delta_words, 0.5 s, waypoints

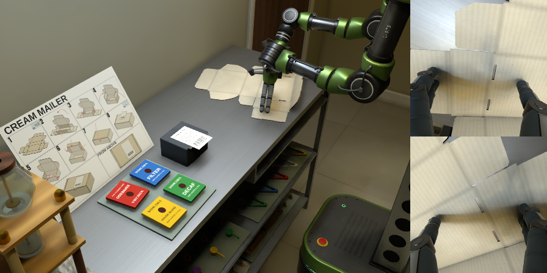R 300 872 1644, -6 100 -1, 60 4 80, 126, tips 0 -75 145, 12 75 146, -12 76 146. L 242 872 1431, -2 100 5, 25 -4 97, 126, tips 0 75 145, 12 -75 146, -12 -75 146. Base. Camera 891, 0 59 80, 100 0 0

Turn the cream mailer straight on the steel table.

R right 66 down 3 near 48 tipnear 1 cw 18t500500500i500499501m500495501 L down 2 near 19 tipaway 1 cw 19t500500500i500501501m500503502 B500500500
